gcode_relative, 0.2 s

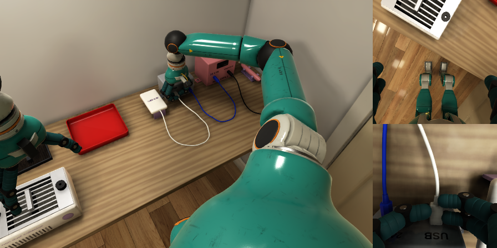R 491 -482 816, 1 0 -100, 39 92 0, 8, tips 0 -12 128, 12 11 130, -12 15 131. L 437 40 1060, 0 0 -100, 0 -100 0, 126, tips 0 75 145, 12 -74 147, -12 -74 147. Base. Camera 78 97 1503, 35 -54 -77, -84 -54 0

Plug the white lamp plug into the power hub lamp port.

T1 G91 G1 X0.8 Y-0.8 Z0.0 A0.0 B0.0 C0.0 S11.4
T1 M100 (thumb) 0.0 -6.2 3.0
T1 M100 (index) 0.0 5.0 2.1
T1 M100 (middle) 0.0 6.0 2.0
